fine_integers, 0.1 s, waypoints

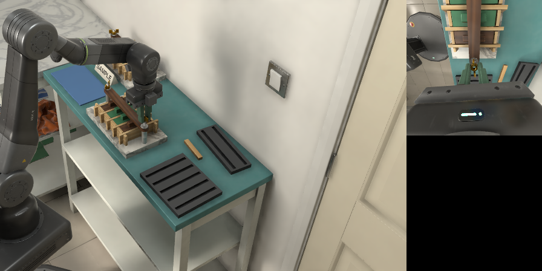R 519 -114 132, 0 0 -100, 98 -21 0, 16. Base. Camera -471 -981 1234, 63 40 -66, 59 -80 7
51897,-11395,13184,24385,19775,-52,1581,0,0,0

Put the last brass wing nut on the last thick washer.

51860,-11417,11575,24314,19904,-5,761,38,38,-1
